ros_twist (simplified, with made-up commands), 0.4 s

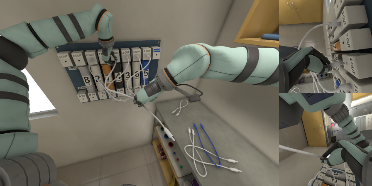R 322 115 1284, 34 38 -86, -74 67 0, 0, tips 9 35 104, 15 38 104, 6 38 53. L 540 344 1358, 82 -5 -57, 51 -38 77, 2, tips 12 -31 105, 17 -47 106, 4 -44 106. Base. Head 20 34. Camera 90 32 1512, 76 28 -58, 34 -94 -1

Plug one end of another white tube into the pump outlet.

right_twist: {linear: {x: 0.000, y: 0.000, z: 0.000}, angular: {x: 0.00, y: 0.00, z: 0.00}}
right_gripper: {position: 0.000}
right_thumb: {thumb_x: 0.000, thumb_y: 0.000, thumb_z: 0.000}
right_index: {index_x: 0.000, index_y: 0.000, index_z: 0.000}
right_middle: {middle_x: 0.000, middle_y: 0.000, middle_z: 0.000}
left_twist: {linear: {x: 0.017, y: 0.008, z: 0.003}, angular: {x: 0.00, y: 0.00, z: 0.00}}
left_gripper: {position: 0.000}
left_thumb: {thumb_x: 0.000, thumb_y: 0.000, thumb_z: 0.000}
left_index: {index_x: 0.000, index_y: 0.000, index_z: 0.000}
left_middle: {middle_x: 0.000, middle_y: 0.000, middle_z: 0.000}
cmd_vel: {linear: {x: 0.000, y: 0.000}, angular: {z: 0.000}}
head: {pan: 0.00, tilt: 0.00}
